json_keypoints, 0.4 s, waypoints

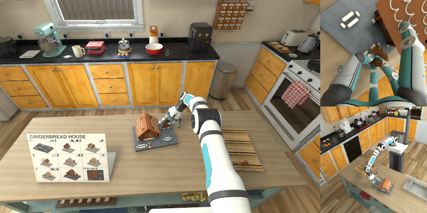R 772 99 936, -2 45 -89, 98 18 7, 3, tips 0 -9 146, 90 -29 145, 6 8 146, -5 7 146, -89 -29 145. Base. Camera 27 184 1795, 73 -2 -68, -3 -100 0
{"arm": {"points": [774.2, 44.8, 1043.2, 760.7, 96.9, 935.3, 782.8, 100.9, 936.9], "thumb": [0.0, -9.2, 145.8], "index": [90.0, -29.4, 144.9], "middle": [6.2, 7.6, 146.4], "ring": [-5.0, 7.3, 146.2], "little": [-89.3, -29.2, 145.5]}, "base": [0.0, 0.0, 0.000]}

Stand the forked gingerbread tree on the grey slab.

{"arm": {"points": [775.0, 44.5, 1034.4, 755.0, 95.4, 926.1, 790.3, 101.8, 928.6], "thumb": [0.5, 15.9, 127.1], "index": [90.2, -29.5, 144.8], "middle": [-7.0, -10.3, 131.3], "ring": [12.0, -15.7, 124.2], "little": [-89.2, -29.2, 145.5]}, "base": [0.0, -0.1, 0.000]}
